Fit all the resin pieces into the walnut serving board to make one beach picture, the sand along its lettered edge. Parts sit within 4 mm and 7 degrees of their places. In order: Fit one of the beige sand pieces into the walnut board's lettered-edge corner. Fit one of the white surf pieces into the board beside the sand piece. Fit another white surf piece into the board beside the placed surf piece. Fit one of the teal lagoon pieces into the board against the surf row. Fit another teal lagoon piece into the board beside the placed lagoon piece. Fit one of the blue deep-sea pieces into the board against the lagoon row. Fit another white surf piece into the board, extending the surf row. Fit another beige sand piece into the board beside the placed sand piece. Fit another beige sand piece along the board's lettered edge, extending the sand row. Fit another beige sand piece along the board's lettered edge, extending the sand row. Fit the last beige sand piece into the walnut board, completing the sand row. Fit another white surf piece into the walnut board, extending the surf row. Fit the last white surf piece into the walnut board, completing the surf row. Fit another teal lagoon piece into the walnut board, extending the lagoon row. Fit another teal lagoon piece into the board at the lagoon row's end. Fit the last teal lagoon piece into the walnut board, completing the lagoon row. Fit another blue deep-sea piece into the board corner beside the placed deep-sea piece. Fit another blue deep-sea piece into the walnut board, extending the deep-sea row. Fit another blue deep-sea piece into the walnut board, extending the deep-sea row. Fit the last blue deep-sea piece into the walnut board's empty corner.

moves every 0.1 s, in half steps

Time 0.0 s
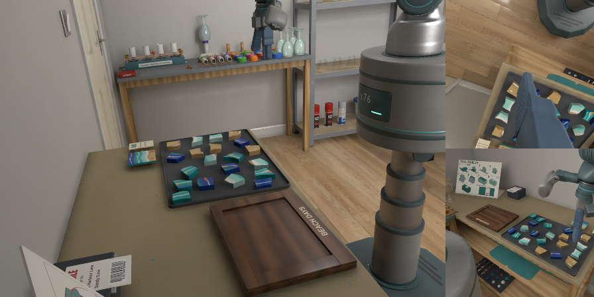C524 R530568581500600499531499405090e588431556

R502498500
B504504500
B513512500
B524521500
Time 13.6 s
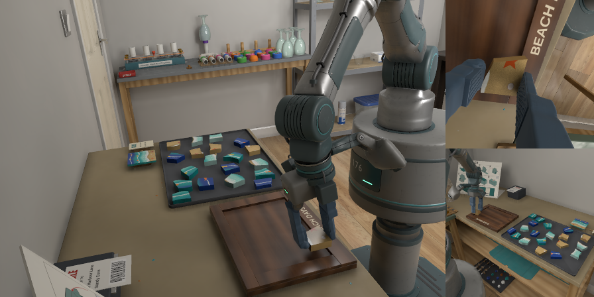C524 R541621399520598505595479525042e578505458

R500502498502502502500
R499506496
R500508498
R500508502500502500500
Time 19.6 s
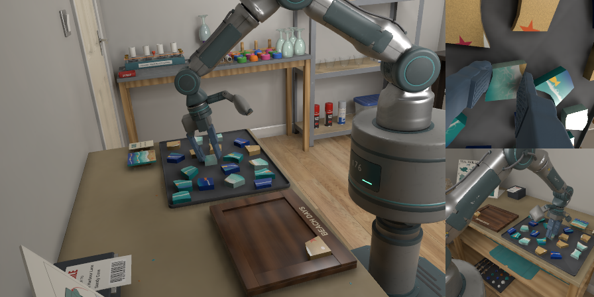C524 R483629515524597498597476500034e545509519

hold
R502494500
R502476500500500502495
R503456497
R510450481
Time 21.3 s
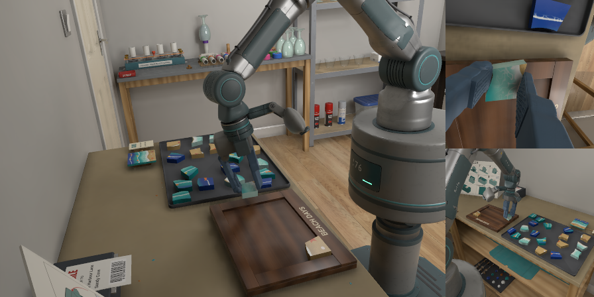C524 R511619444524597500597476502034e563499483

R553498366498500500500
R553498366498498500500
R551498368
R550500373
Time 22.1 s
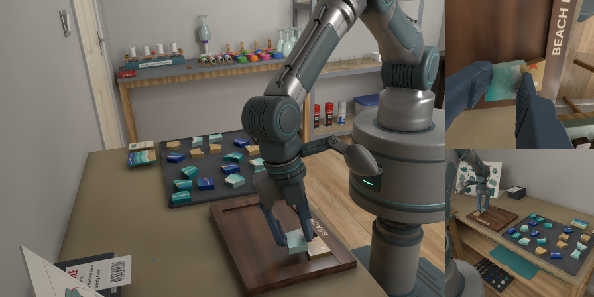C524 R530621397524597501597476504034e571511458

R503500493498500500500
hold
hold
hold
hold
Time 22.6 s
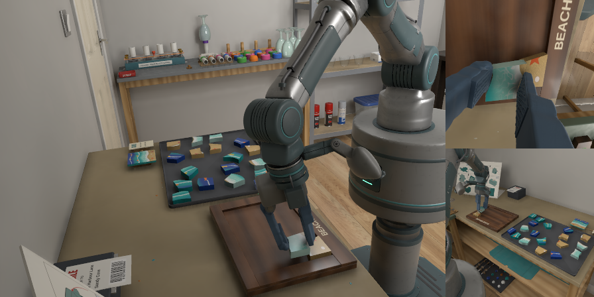C524 R531621395524597501597476504034e572511458

R499496506
hold
hold
hold
R501498504
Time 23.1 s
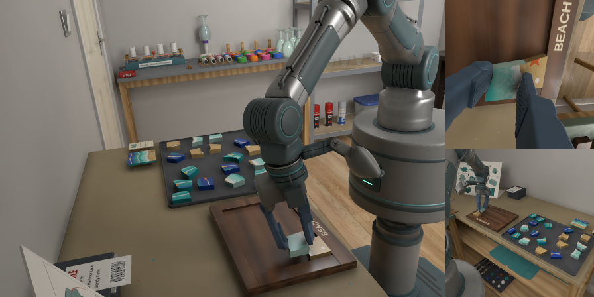C524 R531621396524597501597476504034e571511458

R500502502500502500500
R498504502500504500500
R498508500
R500508502
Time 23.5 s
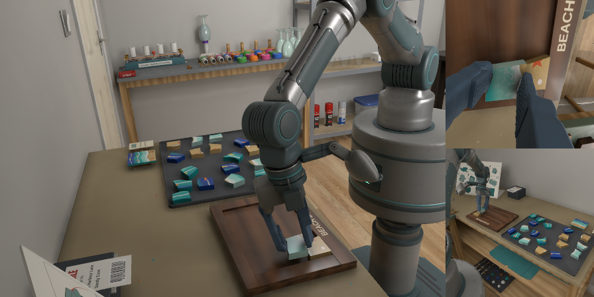C524 R530623396524597500597476502034e571512458

R505508503
R507506505
R507506503
R504506501
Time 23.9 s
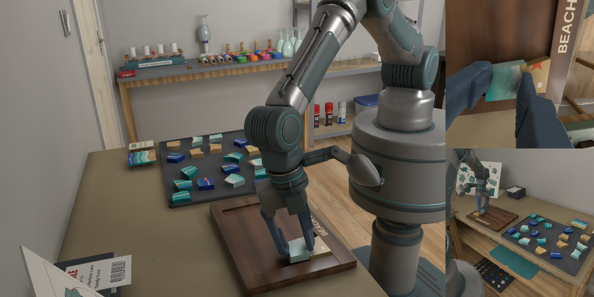C524 R531625396524597500597476502034e571513457

R502504502
R502502502500500500510
hold
hold
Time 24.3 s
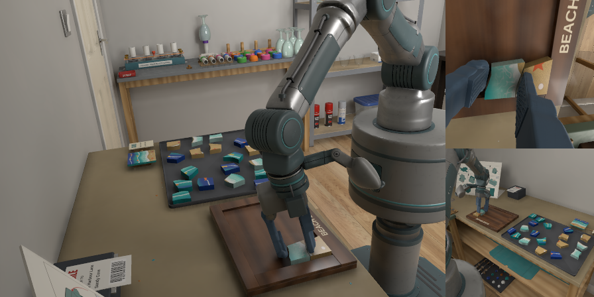C524 R531626396524597501597476502044e571513457

hold
hold
R500496502500500500492
hold
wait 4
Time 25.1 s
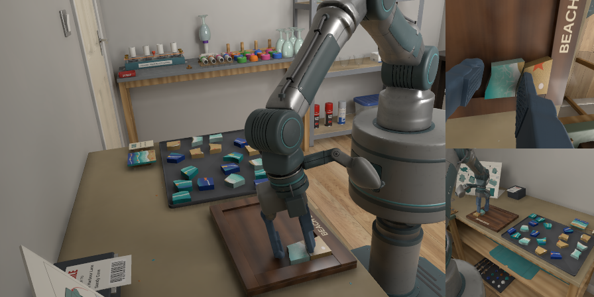C524 R531626396524597501597476502044e571513457

hold
hold
hold
R501484504
R501470506498500500511
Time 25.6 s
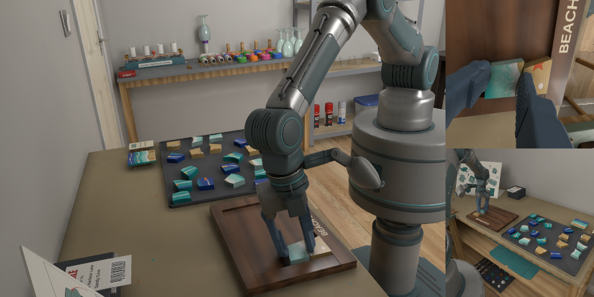C524 R531625396524597501597476502036e571513457

R500468520498498500500
R499476541500494500500
R495486579500488500500
R491492610500484502500
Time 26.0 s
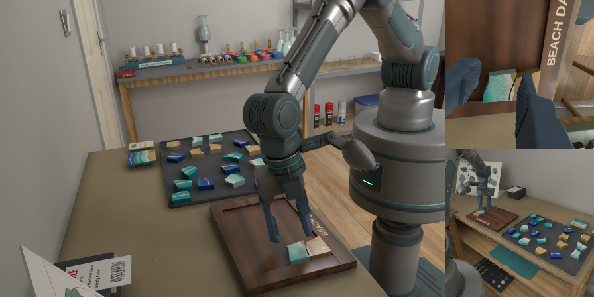C524 R530620404523597501597477507047e572506463

R492496633500482502500
R491496639502480500500
R490498643502480500500
R488498642502480500500
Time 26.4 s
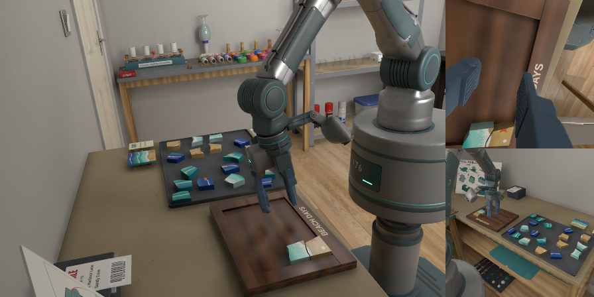C524 R528620433522597504595477520047e572496476

R490498641502480502500
R488498642502478502500
R488498642502478500500
R487498640502480500500
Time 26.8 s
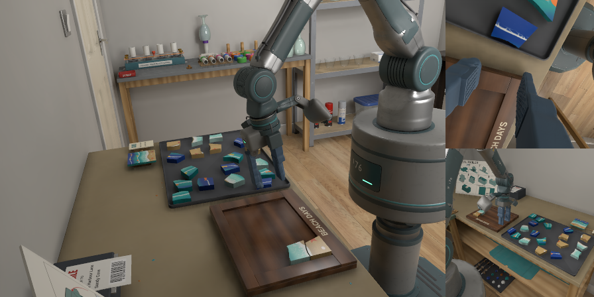C524 R525620462521598506591478534047e571489490

R487498640502480502500
R487498640500480502500
R488502634500480502500
R487508621502482502500
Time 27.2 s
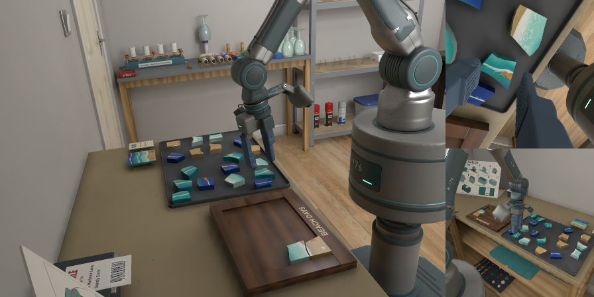C524 R522620491519598508586480547047e571486504

R491514590504486501500
R494518557504492499500
R498512527502496500500
hold
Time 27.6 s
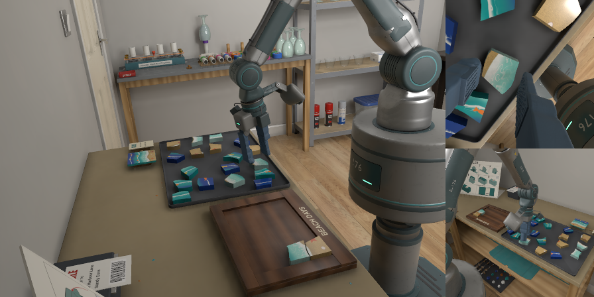C524 R520624505518598510582479553047e568487509

hold
hold
hold
hold
R502500498
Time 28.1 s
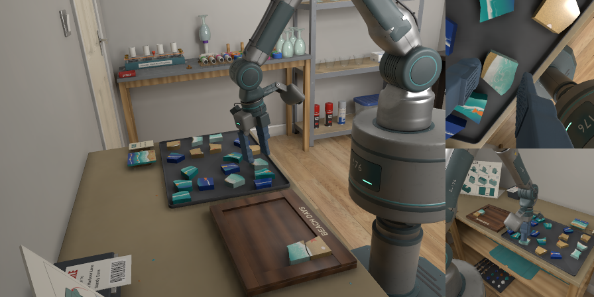C524 R520624505518598511582479553047e568487509

hold
R502498498
hold
hold
hold
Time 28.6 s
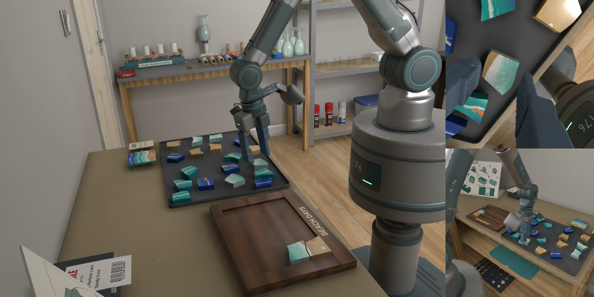C524 R520624504518598511582479553047e568487509

R502510500498500500500
R502522500
R502524500498502498500
R502516500
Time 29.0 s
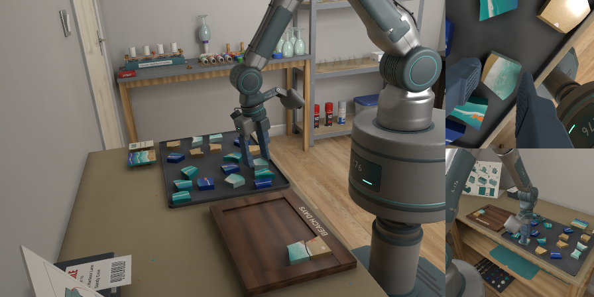C524 R520628504518598509582480553047e566489509

R502506500
R502502500500500502491
hold
hold
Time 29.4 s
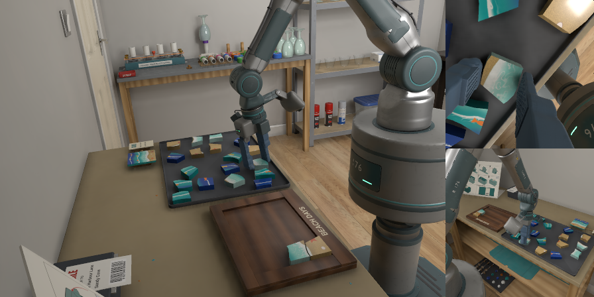C524 R520629504518598509583480553042e565489509

hold
R502494500
R502476500500500500495
R503458497500502500500
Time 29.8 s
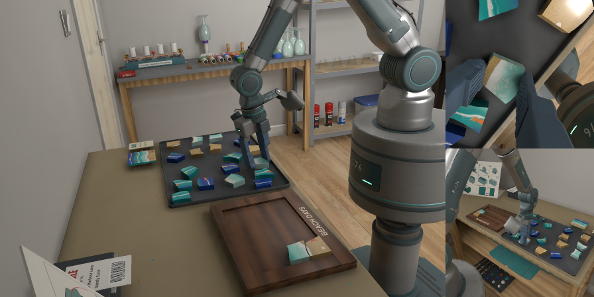C524 R520627504518598509583480553041e566488509

R508452482500512500500
R514460460500528500500
R520474424500554500500
R526486392500578500500
